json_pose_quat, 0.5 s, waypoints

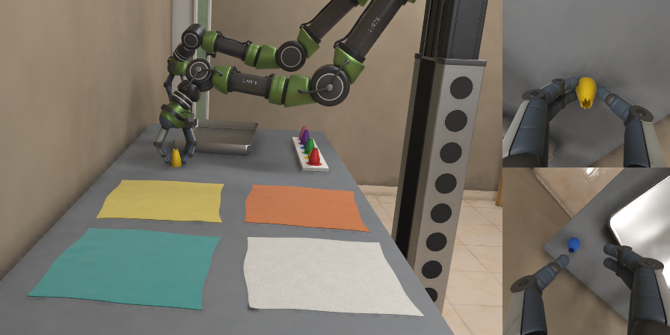R 717 -335 108, 0 1 -100, -82 58 1, 50, tips 0 -34 145, 12 33 146, -12 33 146. L 661 167 23, 0 -1 -100, 87 49 0, 26, tips 0 23 145, 12 -19 147, -12 -20 146. Base. Camera 490 1510 397, -3 -96 -28, -100 1 5
{"right": {"position": [0.717, -0.335, 0.108], "rotation": [0.000, -0.459, 0.889, 0.003], "gripper": 0.050, "thumb": [0.000, -0.034, 0.145], "index": [0.012, 0.033, 0.146], "middle": [-0.012, 0.033, 0.146]}, "left": {"position": [0.661, 0.167, 0.023], "rotation": [0.003, 0.505, 0.863, -0.002], "gripper": 0.026, "thumb": [0.000, 0.023, 0.145], "index": [0.012, -0.019, 0.147], "middle": [-0.012, -0.020, 0.146]}, "base": [0.000, 0.000, 0.000]}

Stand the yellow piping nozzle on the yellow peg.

{"right": {"index": [0.012, 0.032, 0.147], "middle": [-0.012, 0.032, 0.147]}, "left": {"position": [0.656, 0.166, 0.071], "rotation": [0.003, 0.509, 0.861, -0.002], "gripper": 0.011, "thumb": [0.000, 0.021, 0.145], "index": [0.012, -0.017, 0.146], "middle": [-0.012, -0.017, 0.146]}}
